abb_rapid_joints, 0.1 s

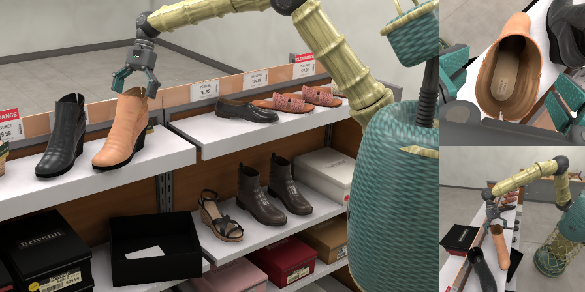R joints 144 2 -17 75 -140 74 -103, 874 -278 607, 13 49 -86, 96 -26 0, 112. Torso joints 751. Camera 358 1300 1179, 14 -90 -41, -99 -16 2
MoveAbsJ [144.2,2.2,-16.8,75.5,-139.9,74.0,-102.7], vmax, fine, tool0;
g_MoveTo 112.0;
Set_torso [751.5];

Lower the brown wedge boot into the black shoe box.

MoveAbsJ [143.4,1.8,-16.4,76.9,-139.2,72.0,-103.7], vmax, fine, tool0;
